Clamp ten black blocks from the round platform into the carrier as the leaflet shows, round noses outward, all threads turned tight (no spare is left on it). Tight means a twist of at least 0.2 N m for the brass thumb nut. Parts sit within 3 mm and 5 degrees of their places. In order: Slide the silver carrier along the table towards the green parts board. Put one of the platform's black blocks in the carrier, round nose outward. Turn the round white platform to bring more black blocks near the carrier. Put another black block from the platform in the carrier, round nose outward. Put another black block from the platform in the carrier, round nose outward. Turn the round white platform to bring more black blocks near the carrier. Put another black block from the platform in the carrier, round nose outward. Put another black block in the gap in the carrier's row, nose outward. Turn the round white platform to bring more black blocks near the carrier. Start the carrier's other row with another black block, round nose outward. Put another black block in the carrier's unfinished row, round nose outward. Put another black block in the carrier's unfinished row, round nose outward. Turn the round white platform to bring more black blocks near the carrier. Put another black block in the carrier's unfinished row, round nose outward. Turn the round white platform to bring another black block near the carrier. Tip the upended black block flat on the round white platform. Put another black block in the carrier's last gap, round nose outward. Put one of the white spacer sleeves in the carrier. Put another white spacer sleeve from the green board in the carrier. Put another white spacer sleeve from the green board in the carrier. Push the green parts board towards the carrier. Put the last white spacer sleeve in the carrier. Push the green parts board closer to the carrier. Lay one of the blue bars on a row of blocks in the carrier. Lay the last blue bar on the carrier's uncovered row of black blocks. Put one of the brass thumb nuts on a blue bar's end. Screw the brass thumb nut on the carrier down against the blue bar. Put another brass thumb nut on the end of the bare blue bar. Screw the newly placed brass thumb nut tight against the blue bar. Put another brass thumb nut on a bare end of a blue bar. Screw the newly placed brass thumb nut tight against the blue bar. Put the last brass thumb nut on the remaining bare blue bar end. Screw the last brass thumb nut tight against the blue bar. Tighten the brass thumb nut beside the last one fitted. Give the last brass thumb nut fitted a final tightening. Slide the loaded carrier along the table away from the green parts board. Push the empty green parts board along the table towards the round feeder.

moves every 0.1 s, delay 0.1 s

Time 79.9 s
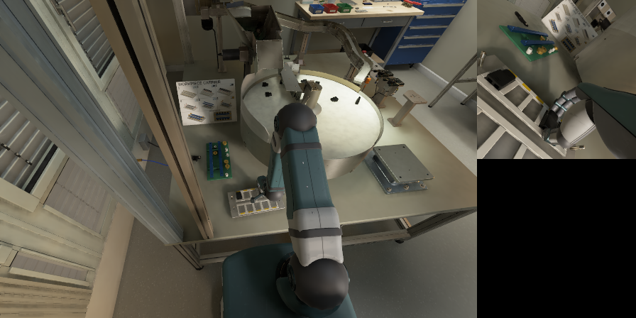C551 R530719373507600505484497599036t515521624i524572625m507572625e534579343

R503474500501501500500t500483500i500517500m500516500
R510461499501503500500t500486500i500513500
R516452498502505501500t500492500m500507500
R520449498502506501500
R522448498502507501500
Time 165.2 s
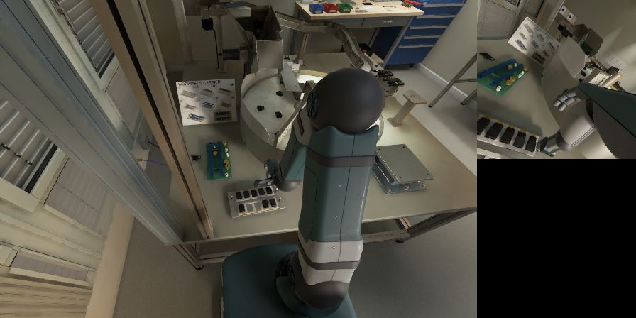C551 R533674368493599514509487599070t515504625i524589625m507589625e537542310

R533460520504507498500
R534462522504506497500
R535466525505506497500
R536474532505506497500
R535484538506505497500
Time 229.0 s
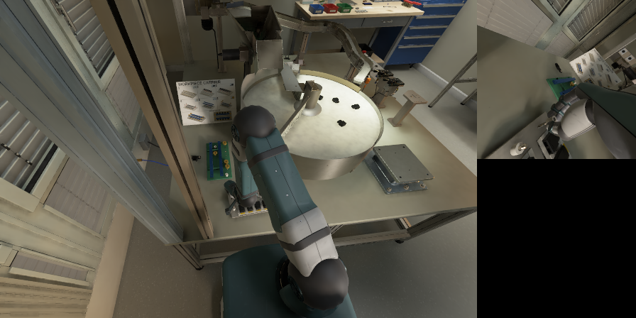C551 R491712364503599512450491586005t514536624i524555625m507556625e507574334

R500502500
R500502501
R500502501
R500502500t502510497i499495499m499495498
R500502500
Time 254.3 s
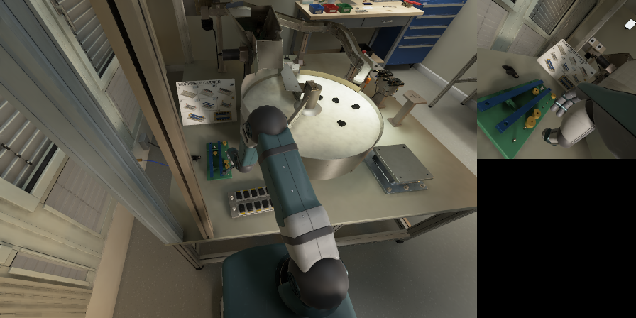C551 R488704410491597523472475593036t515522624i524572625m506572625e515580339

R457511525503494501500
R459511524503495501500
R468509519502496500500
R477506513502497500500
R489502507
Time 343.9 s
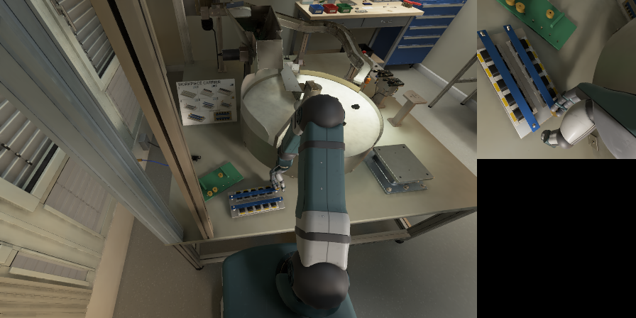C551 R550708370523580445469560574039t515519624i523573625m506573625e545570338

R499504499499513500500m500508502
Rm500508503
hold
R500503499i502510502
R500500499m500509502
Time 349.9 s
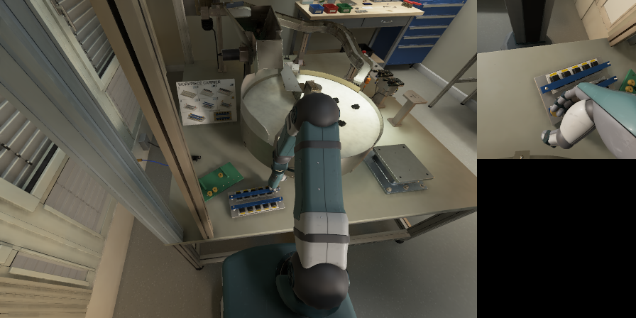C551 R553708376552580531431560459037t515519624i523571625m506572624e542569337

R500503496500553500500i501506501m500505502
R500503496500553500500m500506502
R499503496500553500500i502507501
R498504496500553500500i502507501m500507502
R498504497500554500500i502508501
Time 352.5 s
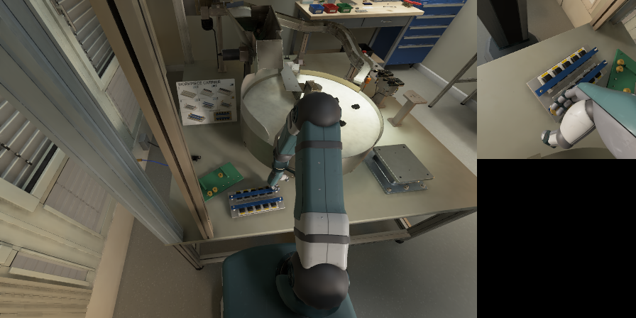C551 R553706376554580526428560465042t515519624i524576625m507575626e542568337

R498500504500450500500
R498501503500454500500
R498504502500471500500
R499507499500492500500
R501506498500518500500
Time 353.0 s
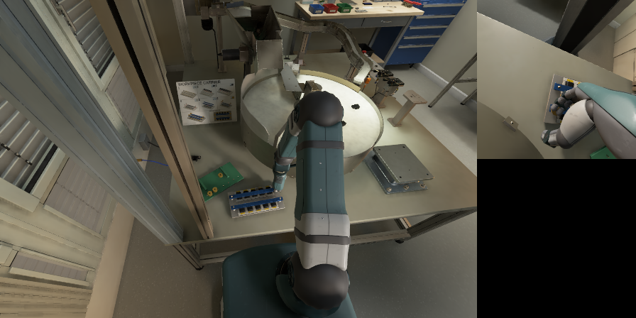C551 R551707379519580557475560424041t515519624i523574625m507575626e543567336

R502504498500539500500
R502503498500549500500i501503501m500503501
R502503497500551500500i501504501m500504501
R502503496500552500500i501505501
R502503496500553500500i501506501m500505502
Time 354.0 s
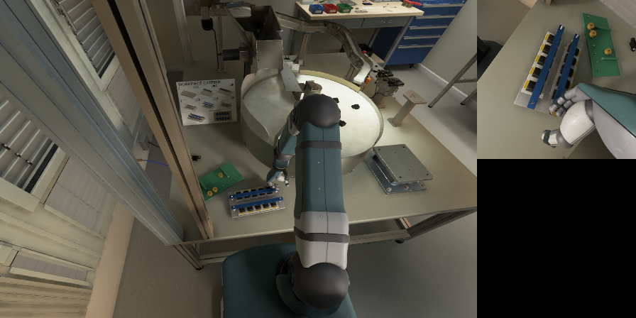C551 R553708372557580482424560525038t515519624i524572625m507573625e543570338

R498504497499554500500m499506502
R497504497500554500500i501509500m500506502
R497504498500551500500i501508501m500506502
R498500498499533500500i501508501m500506502
R500497499499510500500m500506502
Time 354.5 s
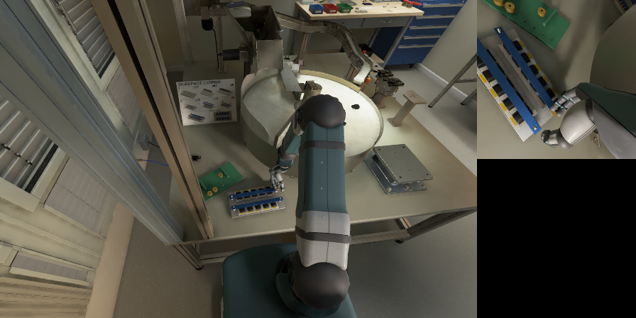C551 R549708370519580444476559577040t515519624i524574625m506574625e546570338

R502498500499482500500
R504499501499460500500
R504500501499450500500i500502500m500501500
R504501502500448500500i499500501m500498500
R504501502500447500500i499499501m500496499
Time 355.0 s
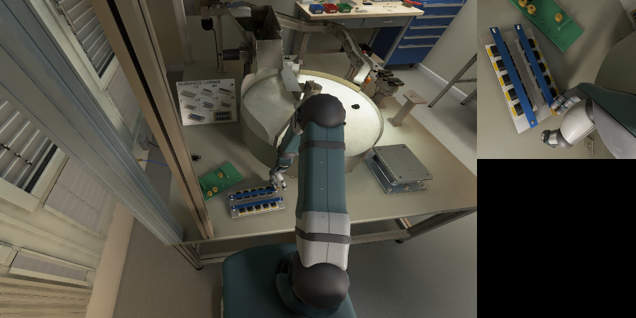C551 R551706370538580454449560562045t515519624i525580626m506579627e545569337

R504501503500447500500i499498501m500496499
R503501503499448500500i500498500
R502501504499448500500i500497499
R501500504500448500500
R500500504500449500500i500498499
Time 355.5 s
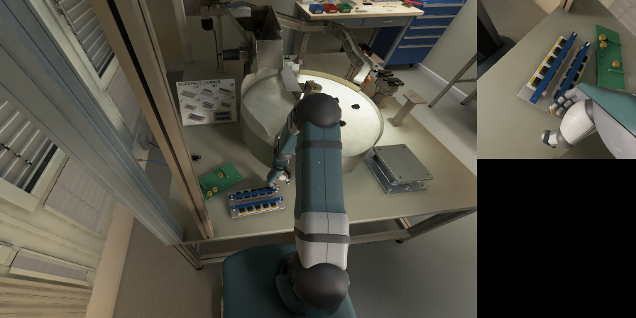C551 R553707374560580504420560494042t515519624i524576626m506575626e543569337

R499500504500449500500
R498500505500450500500
R497500504500450500500
R497500503500453500500
R499504501500470500500
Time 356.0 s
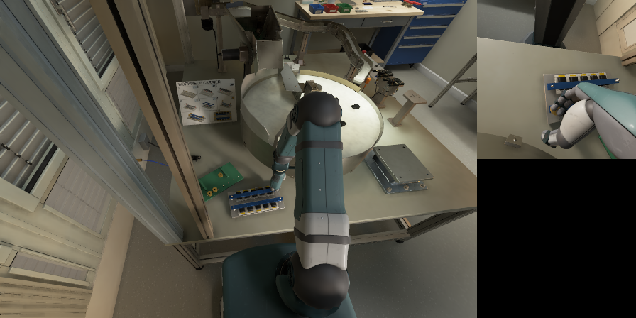C551 R552707378532580551457560432041t515519624i524574625m506575626e542567336

R500507499500493500500
R501506498500519500500
R502504498500539500500
R502503498500549500500m501503501
R502503497500551500500i501504501m501504501
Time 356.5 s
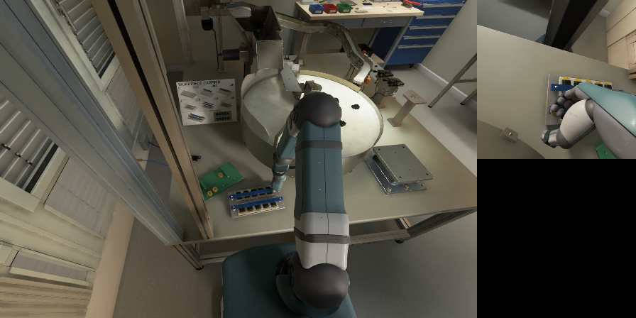C551 R552708378533580550457560433038t515519624i523572625m506572624e542568337

R502503497501552500500
R502503496501553500500i501505501m500505501
R501503496500553500500i501506501m500505502
R500504496500553500500m500505502
R500504496500553500500i501507501m500505502
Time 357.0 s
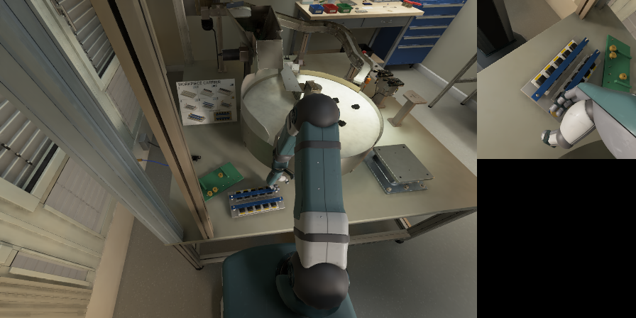C551 R553708374560580504420560495038t515519624i524572625m507573624e542570338

R499504496500554500500m500506502
R498504497500554500500i501508501m500506502
R498504497499554500500m499506503
R498504497499554500500i501508501
R497504497499551500500i501509501m499506503
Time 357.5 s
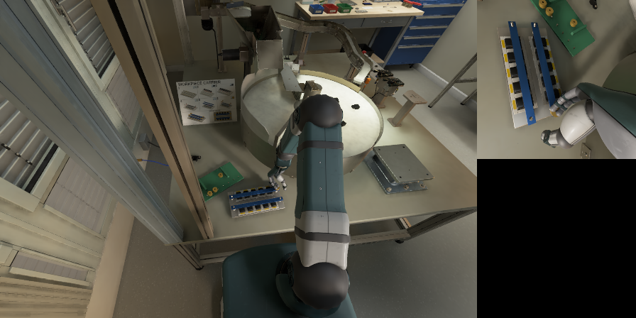C551 R551708371538580454450560562039t515519624i524572625m507573625e545570338

R498505498499533500500
Rm500506502
R501505497499503500500
Ri501509501
Rm500506502
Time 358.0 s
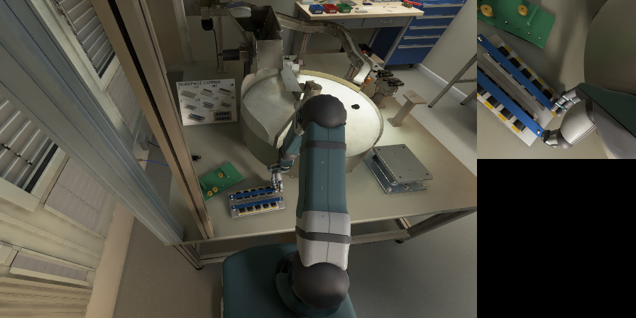C551 R549708370512581442484559579039t515519624i524573625m506574625e546570338

R501504498
R501501499m500506502
R501498500498498500500
R502498501499480500500i501508500
R504500501499460500500
R504501502500450500500i500504500m500501500
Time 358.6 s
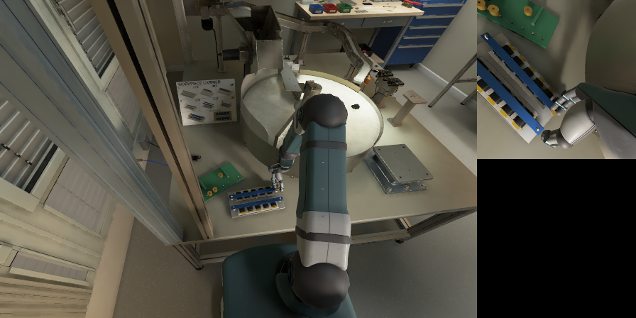C551 R549707370519580443475560576044t515519624i524578626m506578627e546569337

R504501502500448500500i500502500m500500499
R504501502499447500500i500501500m500499499
R504501503499447500500i500499500m500497499
R503501503500448500500i500498500m500496499
R502501504500448500500i500497500
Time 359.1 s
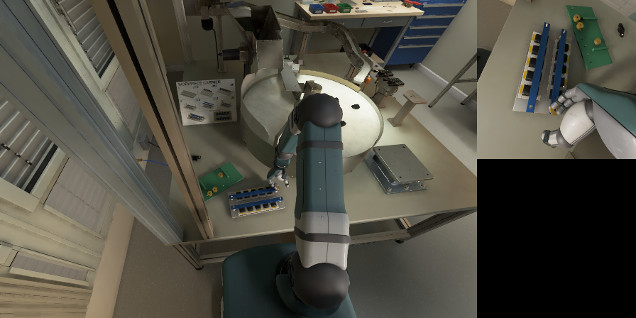C551 R553706373557580482424560524045t515519624i524579626m506578626e543569337

R501501504499448500500i500497500
R500500505500449500500i500497500
R499500504500449500500
R498500504500450500500i500498500
R498500504500450500500
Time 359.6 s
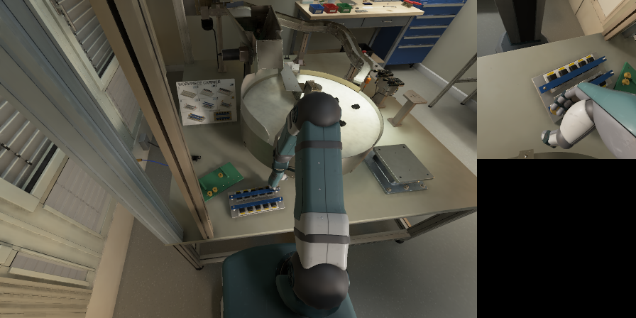C551 R553707377548580536436560452041t515519624i524575626m506574625e542568336

R498501503500453500500
R498505501500470500500
R499508499500493500500
R501508497500521500500
R502507497500544500500i500504500
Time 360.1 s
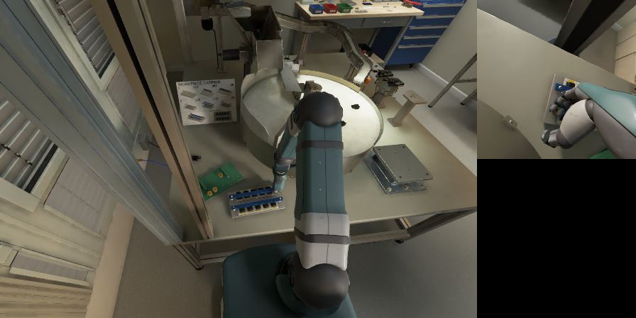C551 R551708379519580557475560424038t515519624i524571625m506572625e543568337

R502507497500555500500m500505501
R502506497500558500500i500508501m500507502
R502506497501559500500i501509501m500509502
R502506497501559500500i501510501m499510503
R501507497501560500500i502511501m499510503
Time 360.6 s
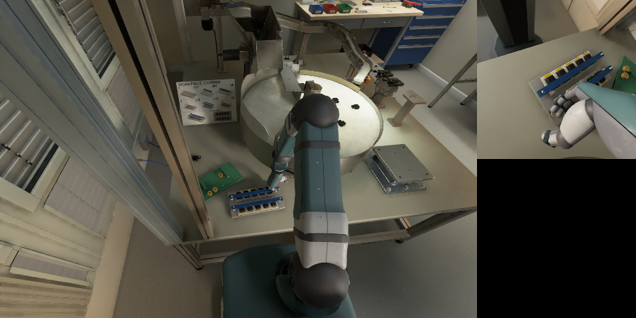C551 R553709375557580520425560473035t515519624i523569624m507569623e542570338

R500507498501560500500i502511502m498511504
R500507498500561500500i502511502m498511504
R499507498500561500500i502512502m498512504
R498508498500561500500i502513502m498512504
R499508498499558500500m498512504
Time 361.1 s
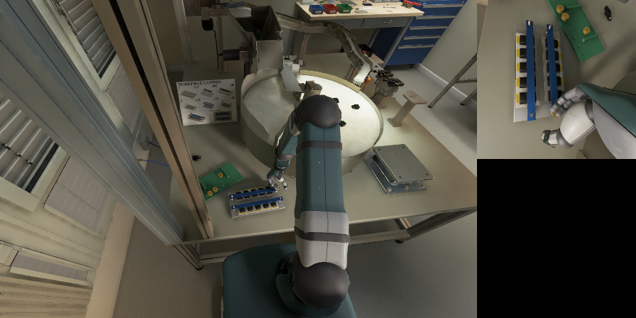C551 R551708371545580461440560553037t515519624i523571625m507572624e544571339

R500504499499538500500i502514501m498513504
R501501500i502515501
R502498501499504500500i502515500m498512503
R502496501m499511502
R501497501i501510500
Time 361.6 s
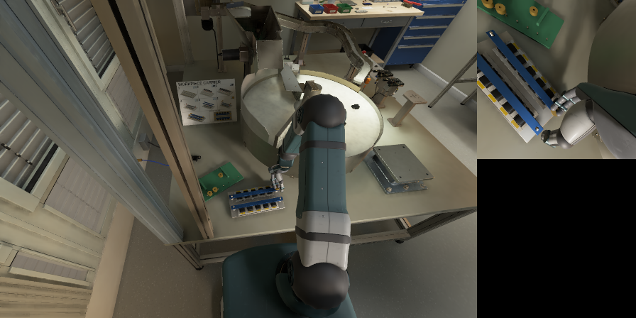C551 R549707370518580443476560577042t515519624i524577626m505576627e546570338

Ri500505500m500505500
Ri500502501m500502500
Ri500499500m501500499
Ri500498500m501498499
Ri500497500m501496499
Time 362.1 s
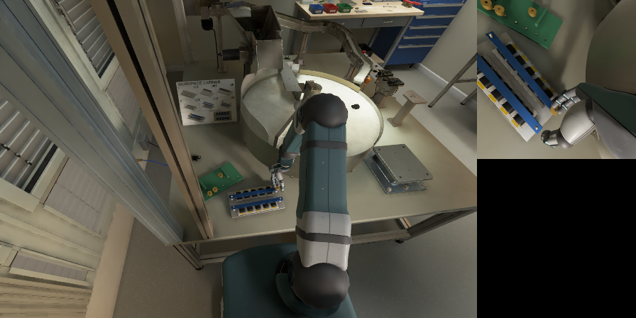C551 R549706370518580443477560576048t515519624i525582626m505582627e546569337

Ri499496500m501494499
Ri499495500m501494499
Ri499495499
R500500500501499500500t500499500i500499499m500499499
R499501501505498500500t500504500i500498499m500497499
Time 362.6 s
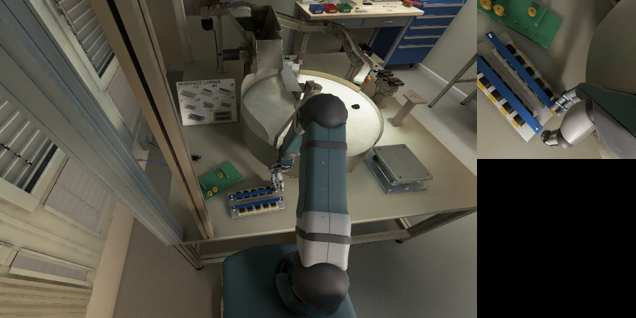C551 R549706370518580443477560577041t515519624i524576625m507575626e546569337

R499501501509497499500t500499500i500500501m500499500
R499502501513496499500t500504500i500497500m500497500
R499502501516494498500t500501500i500499500m500499500
R498502501517494497500t500502500i500498500
R498502501517494497500i500499500
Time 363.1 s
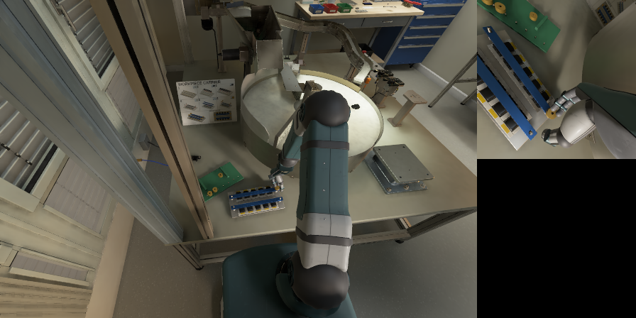C551 R549707371524590462472543586037t515521624i524574625m506572625e545566335

R498503501517494497500t500502500i500498500m500499500
R499503501517494497500t501507499i500496499m500496499
R499503501517494496500t500499500i500499500m500500501
R498503501517494496500t500498500
R498504500517495496500m500502501
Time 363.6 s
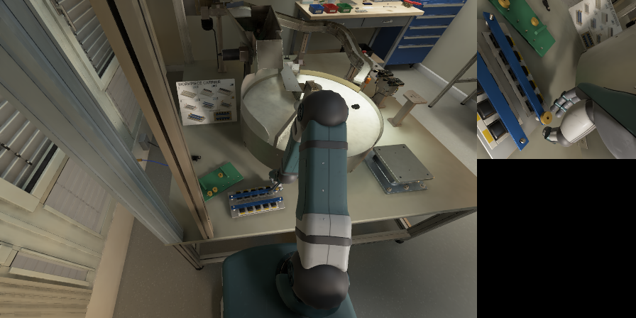C551 R549709373532594494464518592032t515524624i524571625m506571625e544566335

R499504500515496496500i500501500
R499503501512497497500
R499502501508498498500
hold
hold
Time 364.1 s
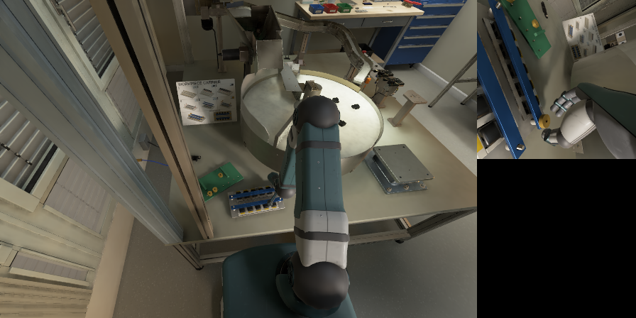C551 R548710374537592516459500591036t515521624i524572625m507572626e544572339

hold
R501505500t500509500i500491500m500490499
R501509500t500511500i500489500m500487499
R501511500t500511500i500488500m500488500
R500509501t500508500i500495500m500495500
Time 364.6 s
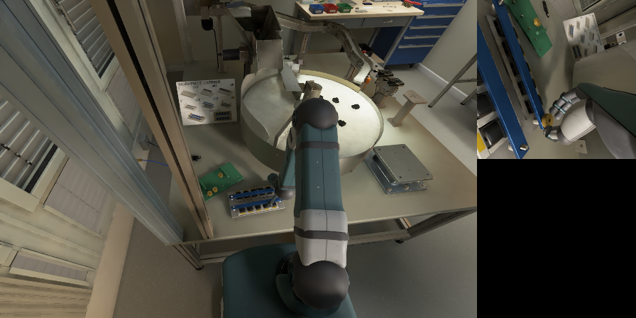C551 R548713374537591516459500591019t515529624i524565626m507562625e544574340

R500506500t501504499i499497499m500499499
Rt503520493i498491496m499493496
Rt505533485i497484493m499486492
Rt505536483i497482493m499484492
Rt505536483i497480493m499484492
hold
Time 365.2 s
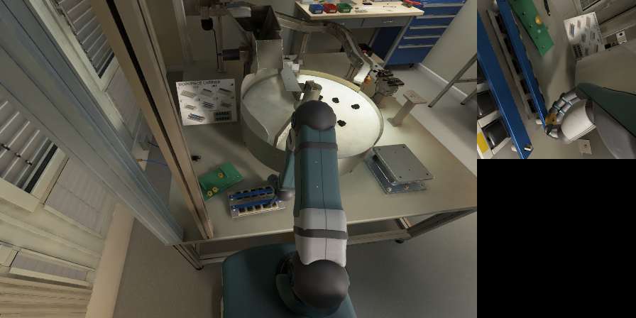C551 R549714374537591516459500591015t514531624i524563625m506559624e544576341

hold
R499500501500501501500m500485493
R500500501498506505500
R501500502496511509500
R501500502496514511500
R501500502497515512500t507534484i497481493m501487493
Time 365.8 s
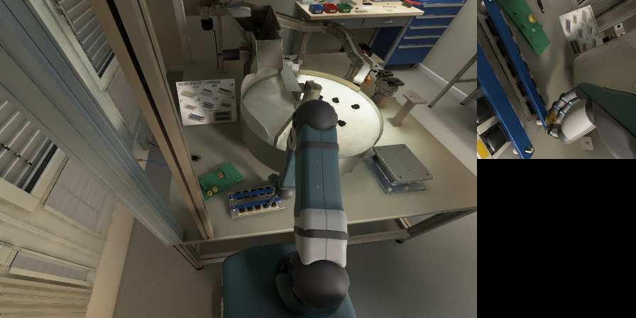C551 R549714375532594511467500594014t513531624i524562625m505558624e545575341

R502499502497515512500
R502499502498515511500t509533486i497484494m500487494
R502500501499515511500t509532486m499487494
R502500501499515511500t510531487i496486494m499488495
R502500501499515511500t511530488m499488495
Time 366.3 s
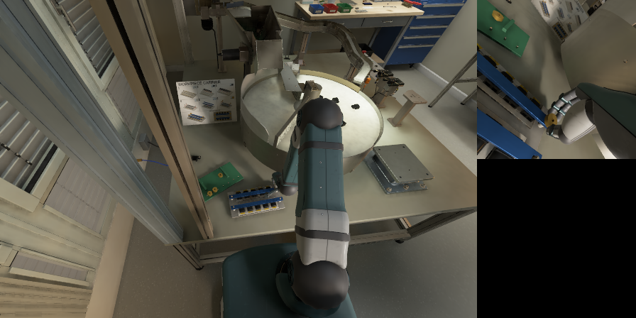C551 R549714375513599501494499600014t510531624i525560625m506559624e547574340

R502500500500515511500t512529488i497487495
R502500500501516511500t513529488
R502500500502516511500t515529488
R502500500502515510500
R501500500503515510500
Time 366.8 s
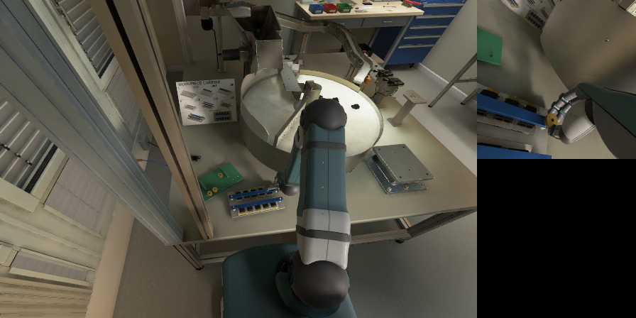C551 R549714375494600501521500598012t508532623i525560625m506558624e549574340

R501500500504515510500t517528488i496486494m500490495
R501500500504515511500
R501500500505515511500
R502501500506515511500t518527488i496484493
R502501499507515511500t519528488i496482493
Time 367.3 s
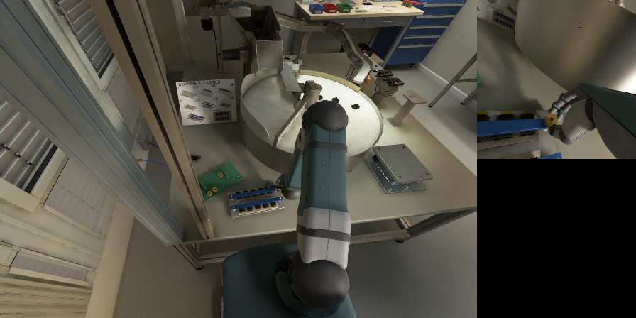C551 R549714374478597512546500589011t508533622i525562625m506558624e550576340

R501501499507515511500t519529486i496481492m499489495
R500501500505510507500t517529486i496479491
R500499501502504503500t514525488m500496498
Rt514522490i497477491
Ri499478491
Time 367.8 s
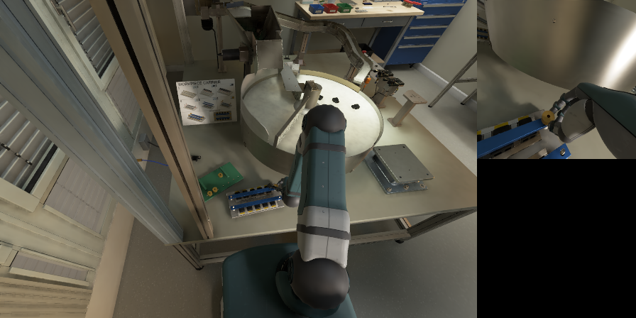C551 R549715374468591525562500579003t513538621i522565626m505548619e552580342

R500500500
hold
Rt512521491i495477491
hold
Rt510517493i496479492m500499500
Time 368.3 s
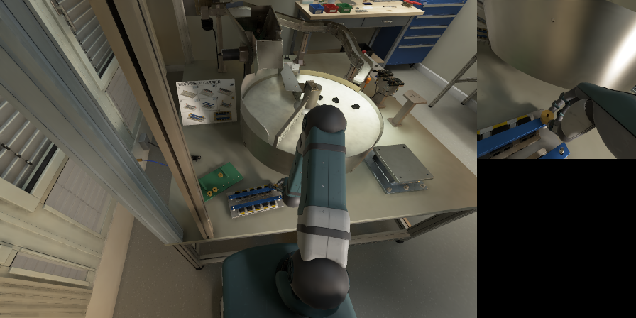C551 R550715374468591525562500578003t515538622i525565626m506548619e552580342

R499499502t504506498i500492498m500499500
Rt495493502i503507502m500501500
R498499502t495489502i502511502m500504500
R498499502500499499500t496488502i503512502m500506501
R497499502495489491500t498486502i502511500m501515504
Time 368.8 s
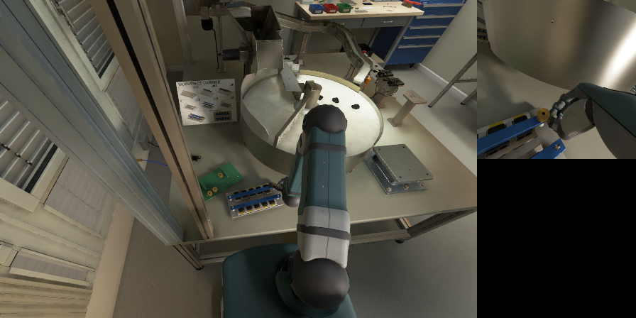C551 R550715374468591525562500578000t517541621i523563625m506548619e552580342

R497499503489476482500t499488503i501504500m501516505
R497498504489470478500i500500499m501514504
R496498502492471480500t500495502i499498500m500509503
R496499501495474482500
R496500500497474482500t500499500i499498500
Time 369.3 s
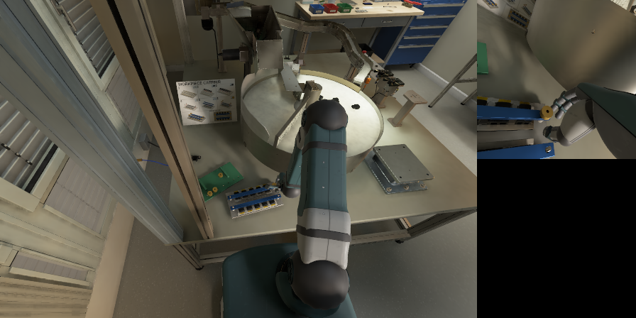C551 R549714375490599504528499596029t515525624i524572625m507567624e549575340

R496500500498474482500i500496500
R495500499500474482500i500495499m500501500
R494501497502474481500i500494499
R494502495504474481500i500493498
R494502495503482486500i501492498
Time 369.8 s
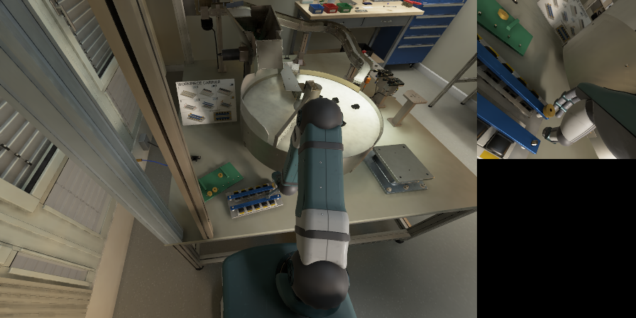C551 R549714375523597505481499598032t515524624i523574626m506570625e546574340

Ri501491498
Ri501490498
R494501495499499500500i502489498
Rt500503500i503495499m500497500
R492502497499498500500t500507500i502498499m500493500
R488502500499497500500t501511498i501494499m500495499
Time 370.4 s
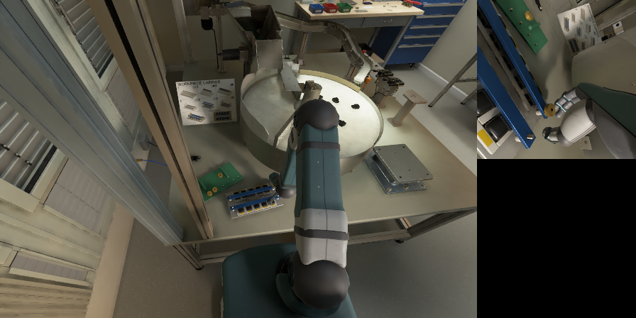C551 R549714376533593513466499594032t515525624i522573625m506569625e545575340

R486502502499497500500t502522492i500486497m499491496
R488501504500498501500t504531485i498480495m499487493
R492501503500498501500t503526487
Rt504530486i499484495m500487494
Rm500488495
